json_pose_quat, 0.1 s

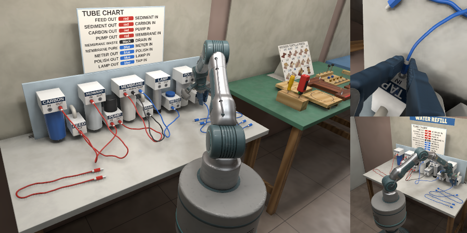R 705 -269 47, 22 -26 -94, -25 92 -31, 12. Base. Camera -648 506 796, 80 -35 -49, -37 -93 6
{"arm": {"position": [0.705, -0.269, 0.047], "rotation": [0.092, -0.142, 0.974, -0.148], "gripper": 0.012}, "base": [0.000, 0.000, 0.000]}

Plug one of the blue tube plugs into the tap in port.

{"arm": {"position": [0.716, -0.266, 0.049], "rotation": [0.097, -0.143, 0.974, -0.149], "gripper": 0.008}}
